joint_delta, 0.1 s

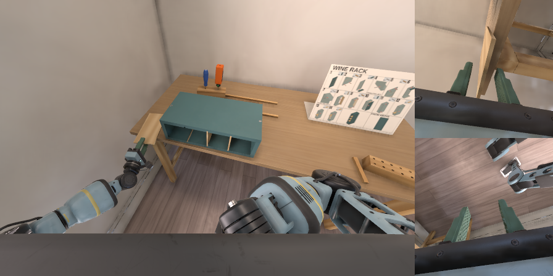R joints 74 19 -83 144 60 -115 51, 208 -62 105, -1 1 -100, -91 43 1, 50. L joints 47 42 -57 75 92 36 52, 624 331 3, 100 -8 0, 0 1 -100, 39. Torso joints 428. Base. Head 0 50. Camera 180 0 572, 64 0 -77, 0 -100 0

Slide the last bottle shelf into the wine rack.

L516486499474492489511500
